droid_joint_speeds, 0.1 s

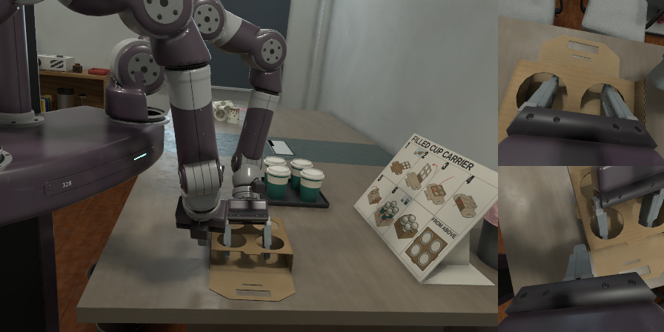R joints -50 33 54 82 104 29 20, 236 182 81, -18 52 -83, 95 32 0, 0. L joints 46 49 46 94 84 39 -17, 316 249 32, 31 -58 -75, -90 -44 -3, 80. Torso joints 745. Base. Camera 549 -488 493, -31 90 -31, 93 35 10

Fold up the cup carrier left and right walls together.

[0.15, 0.23, -0.80, 0.43, -0.80, -0.48, 1.07, 1.00, 0.44, -0.38, -0.30, 0.42, -0.74, 0.01, 0.40, 0.15, 0.002, 0.000, 0.000, 0.00]
